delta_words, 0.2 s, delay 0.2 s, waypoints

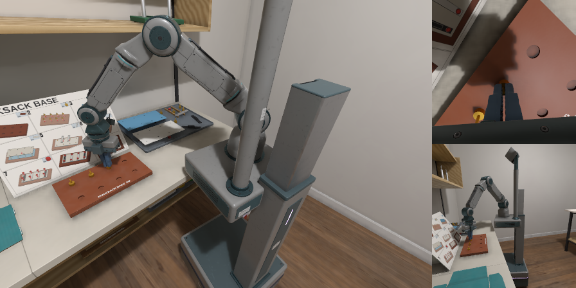R -393 546 612, 0 100 0, 100 0 2, 3. Base. Camera 593, 5 56 83, 100 -8 0

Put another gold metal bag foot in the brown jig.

R down 4 tipaway 0 close 3 B500500500
